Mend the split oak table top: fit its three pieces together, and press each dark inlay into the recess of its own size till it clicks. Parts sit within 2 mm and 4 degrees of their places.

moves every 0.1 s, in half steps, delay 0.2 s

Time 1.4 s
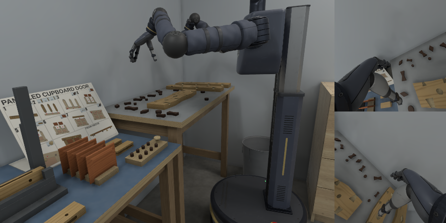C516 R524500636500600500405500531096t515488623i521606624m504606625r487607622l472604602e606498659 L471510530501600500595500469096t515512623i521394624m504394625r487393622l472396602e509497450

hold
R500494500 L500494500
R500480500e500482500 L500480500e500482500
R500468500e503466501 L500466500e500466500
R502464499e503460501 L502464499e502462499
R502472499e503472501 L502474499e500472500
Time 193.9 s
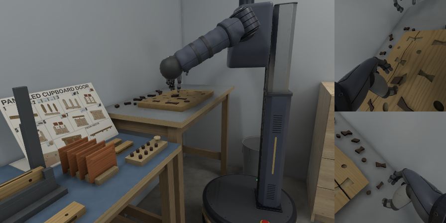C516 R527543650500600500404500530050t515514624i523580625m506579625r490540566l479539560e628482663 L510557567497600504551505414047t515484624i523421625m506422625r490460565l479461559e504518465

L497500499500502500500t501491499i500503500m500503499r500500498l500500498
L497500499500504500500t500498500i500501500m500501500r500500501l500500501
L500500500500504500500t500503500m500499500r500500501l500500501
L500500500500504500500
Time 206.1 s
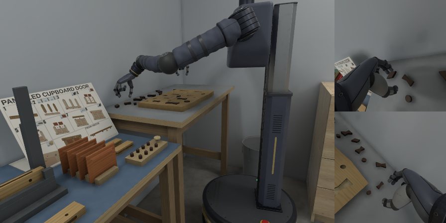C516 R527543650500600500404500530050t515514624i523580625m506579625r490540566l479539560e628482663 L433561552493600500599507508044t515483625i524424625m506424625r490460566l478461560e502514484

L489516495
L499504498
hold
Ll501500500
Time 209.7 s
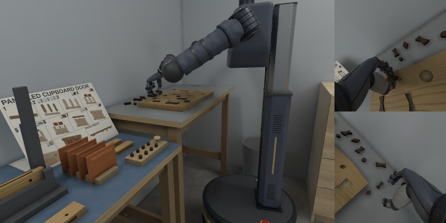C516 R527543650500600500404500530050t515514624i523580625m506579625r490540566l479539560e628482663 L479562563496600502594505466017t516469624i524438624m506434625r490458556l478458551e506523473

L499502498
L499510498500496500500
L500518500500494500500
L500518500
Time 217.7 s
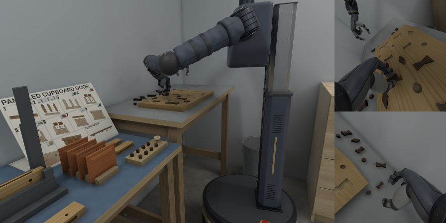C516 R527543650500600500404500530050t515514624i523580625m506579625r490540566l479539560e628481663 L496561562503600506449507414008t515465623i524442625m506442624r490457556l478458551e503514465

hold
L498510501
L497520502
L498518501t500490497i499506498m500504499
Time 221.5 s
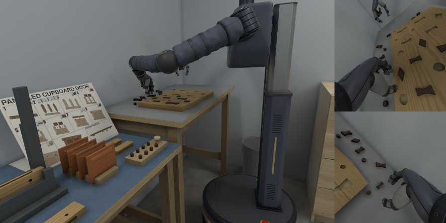C516 R527543650500600500404500530050t515514624i523580625m506579625r490540566l479539560e628482663 L468560560503600508477508403037t515479625i524428625m506427625r490460566l479461559e501512467

L432516487499478503500
L464522493499490503500
L486518497498496501500
L497506499
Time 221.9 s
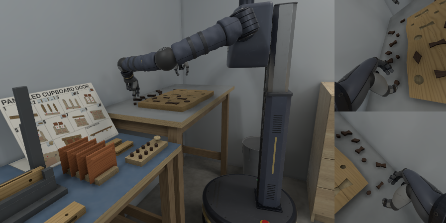C516 R527543650500600500404500530050t515514624i523580625m506579625r490540566l479539560e628482663 L450563556501600507495507400037t515479625i524428625m506427625r490460566l479461559e500510472

hold
hold
L500518500t500495500i500503501m500504500
L499534498t500494500i500504501m500505500
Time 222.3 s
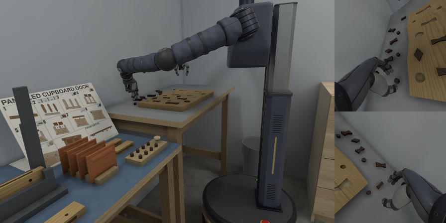C516 R527543650500600500404500530050t515514624i523580625m506579625r490540566l479539560e628482663 L449565556500600506496506400037t515479625i524428625m506427625r490460566l479461559e500510474

L500534500t500494500i500505500m500505500
L500526500t500498499i500502499m500501499
L500516500500502500500t501493498i500504499m500503499r500499499l500500499
Lt500498500i500501500m500501500r500499500l500500501
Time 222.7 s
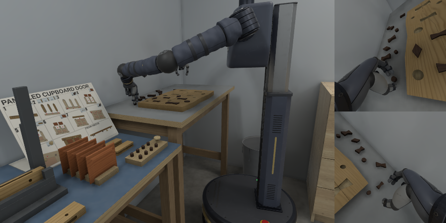C516 R527543650500600500404500530050t515514624i523580625m506579625r490540566l479539560e628482663 L449571556500600506496506400026t515473625i524432626m506432625r490460566l479461559e501513475

Lt500494499i500503500m500503500r500500499l500500499
Lt500491498i499505499m500504499r500500497l501500497
Lt500503500i500500501m500501500r500500501l501500500
Li500498501m500499501r500500502l500500502
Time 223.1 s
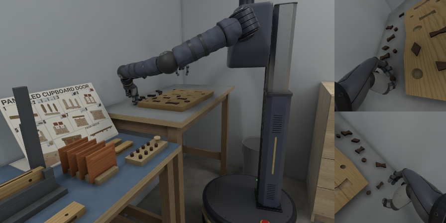C516 R527543650500600500404500530050t515514624i523580625m506579625r490540566l479539560e628482663 L449572556500600506495506400018t515468624i524435625m506435625r490460565l479461559e502513476

Lt500507502l500500502
Lt500499501i500505500m500503501
Lt500496500i500507499m500505500
Lt500494500i500507500m500506500
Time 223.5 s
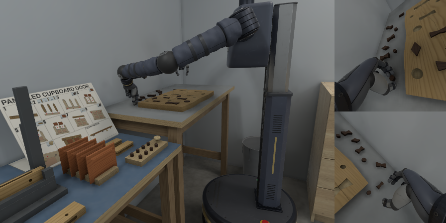C516 R527543650500600500404500530050t515514624i523580625m506579625r490540566l479539560e628482663 L449572556500600506495506400022t515472624i523435626m506435625r490460566l479461560e501513476

Lt500495500i500504500m500505500
Lt500499499i500501499m500501499
Lt500494498i499502498m500503498r500500499l500500499
Lt501489496i499504498m500505497r500500497l500500497
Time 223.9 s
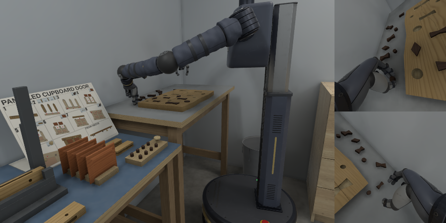C516 R527543650500600500404500530050t515514624i523580625m506579625r490540566l479539560e628482663 L449572556500600506495506400012t515468625i524441626m506440626r490460566l479461560e501513476

Lt501488496i499505498l501500497
Lm500506498r500500497
Lr500500497l501499497
Li499505499
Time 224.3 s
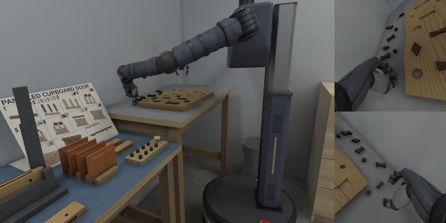C516 R527543650500600500404500530050t515514624i523580625m506579625r490540566l479539560e628482663 L449572556500600506495506400010t516466624i523442625m507440625r490460563l479461557e501513476

Lm499506497r500500497l500500498
Lr500500497l500500498
L500496500
L500478500
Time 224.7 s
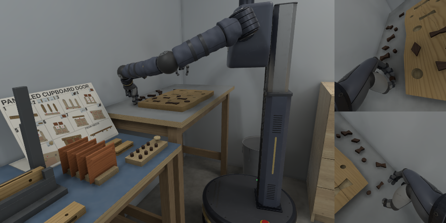C516 R527543650500600500404500530050t515514624i523580625m506579625r490540566l479539560e628482663 L449572556500600506495506400010t516466624i523442625m506440625r490460560l479460554e501513476

L504458499r500499498l500499499
L528448499
L557450499e498484439
L582466497t500490497r499499499l500499499e503490431
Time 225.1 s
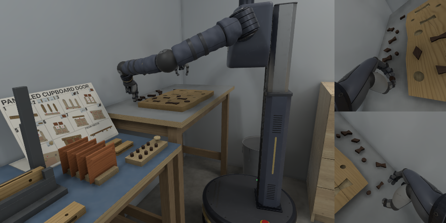C516 R527543651500600500404500530050t515514624i523580625m506579625r490540566l479539560e628482663 L450566556500600506495506400010t516466624i523442625m506440625r490459557l479460552e501512475

L596486497e510500436
L603498500e513506446
L602500502502500499500r500498499e513506454
L601500501
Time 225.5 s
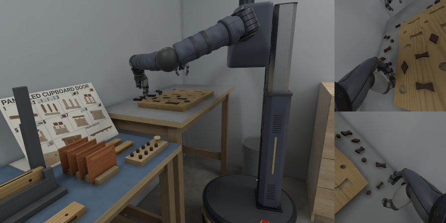C516 R527543650500600500404500530050t515514624i523580625m506579625r490540566l479539560e628482663 L468560556500600506496506400010t516466624i523442625m506441625r490458556l478458551e501510461

L600498499
L602500498
L603500500
L601500501
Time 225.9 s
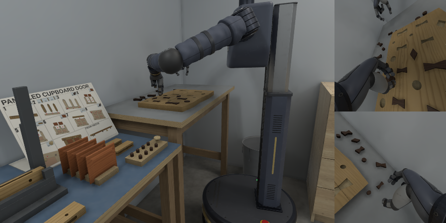C516 R527543650500600500404500530050t515514624i523580625m506579625r490540566l479539560e628482663 L491560556500600507496507400010t516466624i523442625m506441625r490457556l478458551e504511452

L600500499
L600500499
L602500498
L600502499e510526512
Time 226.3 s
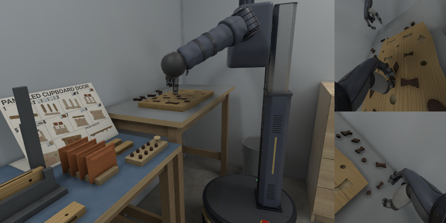C516 R527543650500600500404500530050t515514624i523580625m506579625r490540566l479539560e628482663 L513560556500600507496507400010t516466624i523442625m506441625r490457556l478458551e507515449

L595502500e509528518
L572506501e511526517
L542510501e509520511
L517508501e505510504
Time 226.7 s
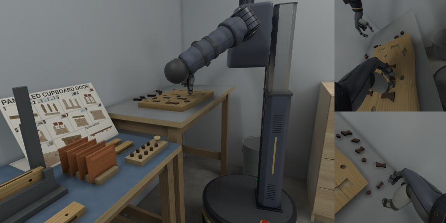C516 R527543650500600500404500530050t515514624i523580625m506579625r490540566l479539560e628482663 L534560555500600507495507400010t516466624i523442625m506441625r490457556l478458551e509521451

hold
hold
hold
L502510499500498500500
L503520498
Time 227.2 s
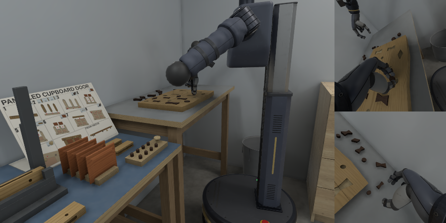C516 R527543650500600500404500530050t515514624i523580625m506579625r490540566l479539560e628482663 L538562556500600506495506400010t516466624i523442625m506441625r490457556l478458551e510523453

L502518499
L500510500t499490497m500505498
L500508500
L500506500
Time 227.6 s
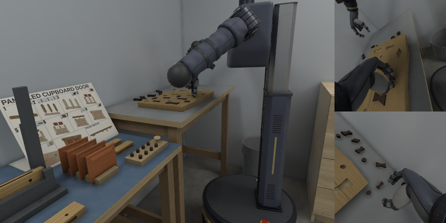C516 R527543650500600500404500530050t515514624i523580625m506579625r490540566l479539560e628482663 L538565555500600506496506400010t516466624i523442625m506441625r490457556l478458551e512525452

L500504500
L500504500
hold
hold
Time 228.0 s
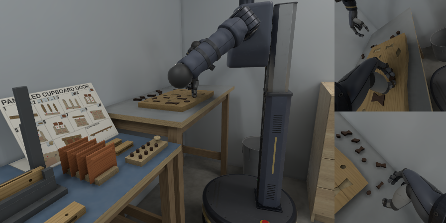C516 R527543650500600500404500530050t515514624i523580625m506579625r490540566l479539560e628481663 L538566555500600507496507400010t515466624i523442625m506440625r490457556l478458551e512526452

L500500500t500493499i500503499m500504499
Lt500495499i500502499m500503499
L500498500t500497499i500501499m500502499r500500501l500500501
Lt500498499r500501502
L500500500m500502499r500501503l501501502
Lt500498500i500500501m500501500r500501503l501501503
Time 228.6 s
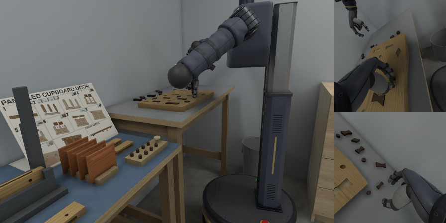C516 R527543650500600500404500530050t515514624i523580625m506579625r490540566l479539560e628482663 L538566555500600506496506400011t514467624i524442625m506440625r490457556l478458551e512525452

Lt500499500l500500502
Li500500499r500500499l500500499
Lt500501500i500500499m500499500
Lt500502500i500498500m500498500l500500499
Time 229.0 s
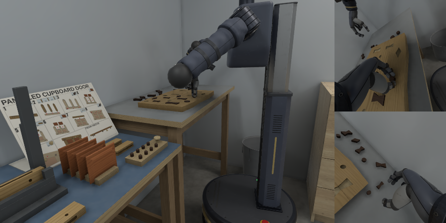C516 R527543650500600500404500530050t515514624i523580625m506579625r490540566l479539560e628482663 L538566555500600506496506400012t514468624i524442626m506439625r490458560l478459554e512525452

Lt500503500i500496500m500496500l500499499
Lt500503500i500497500
hold
hold
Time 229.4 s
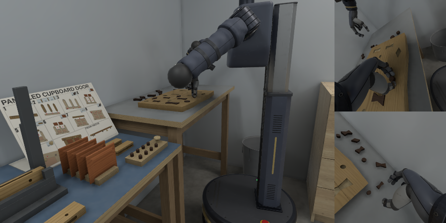C516 R527543650500600500404500530050t515514624i523580625m506579625r490540566l479539560e628482663 L538566555500600506496506400017t514470624i524439625m506437625r490458558l478459552e512525452

Lt500502500
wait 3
L500496500
L500490500
L500484500t501499500i500498500r500500502l500500501
L502478499i500497501m500499500l501502505
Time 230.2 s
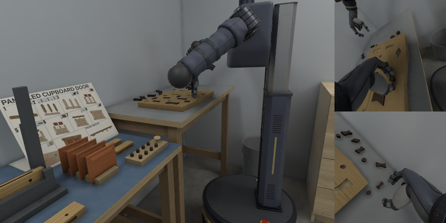C516 R527543650500600500404500530050t515514624i523580625m506579625r490540566l479539560e628482663 L538565555500600506496506400021t514473624i524438625m506435626r490458558l478458552e512525452

L502470496490500499500r500503504
L501464490479500502500r500503504l500501502
L502468475471500503500i500499500r500502503l500500502
L507474460465500501500r500500502
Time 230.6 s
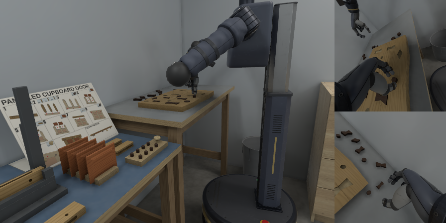C516 R527543650500600500404500530050t515514624i523580625m506579625r490540566l479539560e628482663 L538561555500600504496504400022t515472624i524435625m506435626r490459560l479460556e510523454

L509484458465500501500r500500502
L505494468467500500500l500500502
L502498482478500500500r500499501
Lr500499501
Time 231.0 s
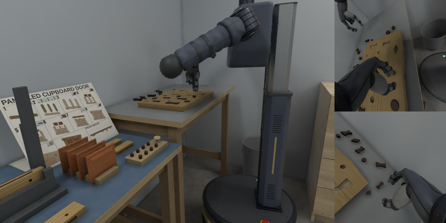C516 R527543650500600500404500530050t515514624i523580625m506579625r490540566l479539560e628482663 L539555547499598480496480402022t515472624i524435625m506434626r490461564l478460558e504516461

Ll501501501
hold
Li500499500r500500501
Lt515495500i501487501m500495501r500500502
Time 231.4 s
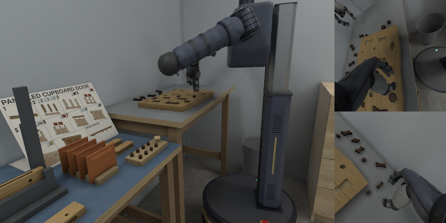C516 R527543651500600500404500530050t515514624i523580625m506579625r490540566l479539560e628482663 L540554544499596471496471405022t515472624i524435625m506434626r490460565l478461560e503514465

Lt539476492i502464498m501472505r499500516l500500504
Lt549458477i503440485m500439496r496474547l496493528
Lt534445462i502441473m498429481r493423546l487459543
Lt502445456i500464477m497445472r493403515l478426523
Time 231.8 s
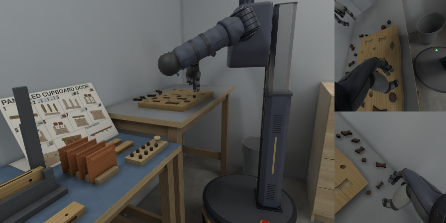C516 R527543650500600500404500530050t515514624i523580625m506579625r490540566l479539560e628482663 L540554544499596471496471404028t533465624i525418627m506425628r490461571l479461561e503514465

Lt490466472i499485487r496428486l484427496
Lt493488490i500494494m500494494r499468480l494466489
Lt499499500i500505504m500504504r500489491l499490493
Lt502502502i498528513m500522514r501506504l501502501
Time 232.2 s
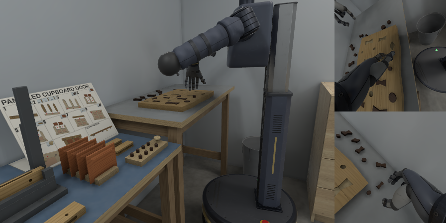C516 R527543650500600500404500530050t515514624i523580625m506579625r490540566l479539560e628482663 L540554544499596471496471404031t563401577i526361601m504350605r483367609l459392597e503514465

Lt501503502i497549510m500545514r503533514l505515506
Lt500502503i497547500m500555502r504553509l508535506
Lt501502501i499530492m500541493r503549497l508537500
Lt502502501r501527493l505527494
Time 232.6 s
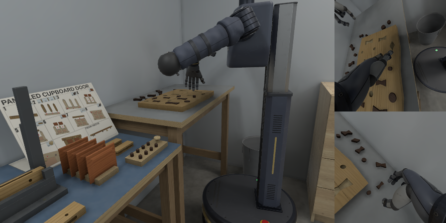C516 R527543650500600500404500530050t515514624i523580625m506579625r490540566l479539560e628482663 L540554544499596471496471404004t562401578i524389613m504375619r484372610l460389595e503514465

Lm500506496
Lr500504498l501505497
L500504500l500502498
L500522500
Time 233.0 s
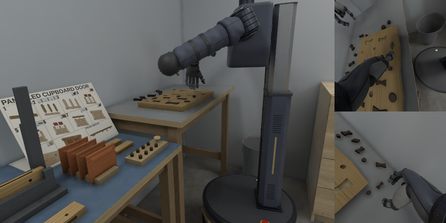C516 R527543650500600500404500530050t515514624i523580625m506579625r490540566l479539560e628482663 L540554544499596471496471404000t564404579i523419605m504415612r486419607l468429593e503514465

L502540499l500501499
L502540499
L500534500
L499536498
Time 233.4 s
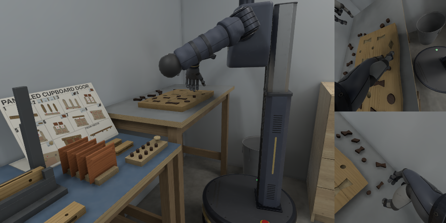C516 R527543650500600500404500530050t515514624i523580625m506579625r490540566l479539560e628482663 L540559544499596471496471405000t564404580i523419605m504416611r487422606l468431591e504517464

L501540497
L499542496e507512493
L500548493m500497503
L499542491m501496505
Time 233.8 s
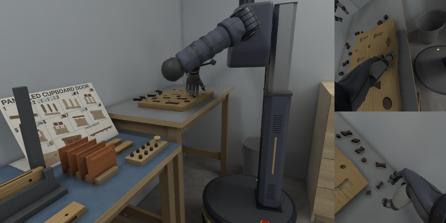C516 R528543650500600500404500530050t515514624i523580625m506579625r490540566l479539560e628481663 L540566545499596472496472404000t564404580i523419605m504418608r487422606l468431591e506520462

Lm501493507
Lm501491509
Lm501490509
R496500498t500504500i500496500m500496500 L500530486m501489510
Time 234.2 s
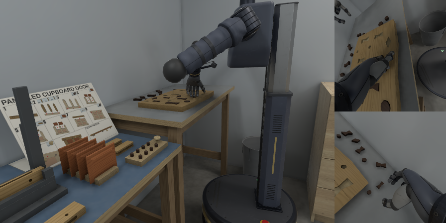C516 R528543650500600500404500530050t515514624i523580625m506579625r490540566l479539560e628482663 L540568546497597478497478403000t564404580i523419605m505422605r487422606l468431591e507521460

R493500483502500503500t500505500m500495500 L500510486m501487510
R492504467503500508500t500505500i500495500m500495500 L498482487
R494532466503500508500t500504500i500496500m500496500 L492448484486496497500m501489507
R497562473502500506500t500505500i500498500m500497499r500500499l500500499 L480420477494488499500
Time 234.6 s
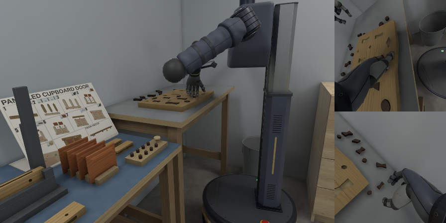C516 R527543649498600501405498530044t515517624i523577625m506576625r490540566l479539560e628482663 L540567545498597477497477403000t564404580i523419605m505419610r487422606l468431591e507521459

R499578484t502522495i499490498m500489497r500500498l500500498 L459428455500478500500m499503497
R502578492t500505499i500497499m500497499r500500499l500500499e470510505 L440454430504468499500m499506496
R499560496501500502500t499495501i501501501m500503501r500500501l500500501e476504504 L429476417506462498500m499506495
R498538497 L425486415507462500500
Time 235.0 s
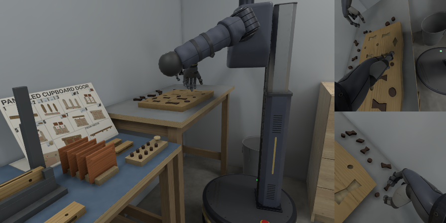C516 R526555643494600502405494530029t516527623i523571625m506570624r490540565l479539559e624484664 L535554539501596474506474404000t564404580i523419605m505410616r487422606l469431591e504513455

R502520499 L426490417507462503500
L429492417508460504500
L430490419508460504500
L429490417508462504500
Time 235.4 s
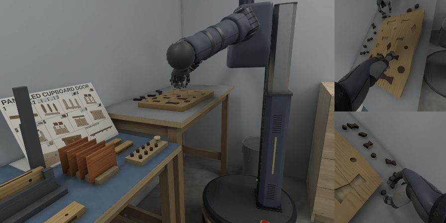C516 R526564642494600502405493529035t515522624i524572626m506572625r490540566l478539560e621485664 L519550521507598481533479408000t564404580i523419605m505416611r487422606l469431591e514505428

L426490417506462506500
L427492418506460506500
L429492420506460506500
L427490418504462507500
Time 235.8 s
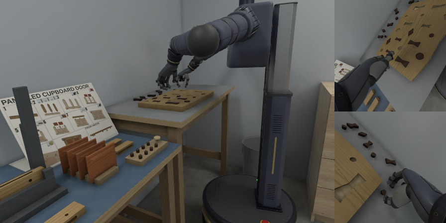C516 R526564642493600502405493530035t515522624i524572626m506572625r490540566l478539560e621485664 L503547503508599489560486421000t564404580i523419605m505416611r487422606l469431591e529495409

L427490418505462508500
L430492419505460508500
L430492419504460507500
L432492422503462508500
